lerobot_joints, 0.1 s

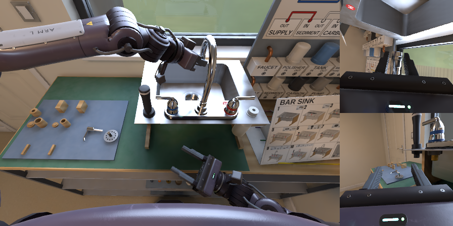R joints -32 59 -35 129 6 33 20, 290 -34 184, 46 86 19, 88 -47 0, 66. L joints 104 30 -97 101 -32 -6 -72, 580 -105 350, 48 -71 -52, 83 56 -1, 31. Torso joints 763. Base. Head 0 53. Camera 128 -1 646, 60 0 -80, 0 -100 0
{"right_j1.pos": -31.8, "right_j2.pos": 59.3, "right_j3.pos": -34.6, "right_j4.pos": 129.5, "right_j5.pos": 6.3, "right_j6.pos": 33.5, "right_j7.pos": 20.1, "right_grip.pos": 60, "left_j1.pos": 104.2, "left_j2.pos": 30.4, "left_j3.pos": -97.0, "left_j4.pos": 101.3, "left_j5.pos": -31.7, "left_j6.pos": -5.8, "left_j7.pos": -71.8, "left_grip.pos": 29, "t1.pos": 763.3, "forward.pos": 0.0, "left.pos": 0.0, "turn_left.pos": 0.0, "pan.pos": 0.0, "tilt.pos": 53.0}

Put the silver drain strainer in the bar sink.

{"right_j1.pos": -31.8, "right_j2.pos": 59.3, "right_j3.pos": -34.7, "right_j4.pos": 129.5, "right_j5.pos": 6.3, "right_j6.pos": 33.5, "right_j7.pos": 20.0, "right_grip.pos": 60, "left_j1.pos": 104.2, "left_j2.pos": 32.1, "left_j3.pos": -97.0, "left_j4.pos": 103.1, "left_j5.pos": -31.7, "left_j6.pos": -6.0, "left_j7.pos": -71.9, "left_grip.pos": 33, "t1.pos": 763.3, "forward.pos": 0.0, "left.pos": 0.0, "turn_left.pos": 0.0, "pan.pos": 0.1, "tilt.pos": 52.9}
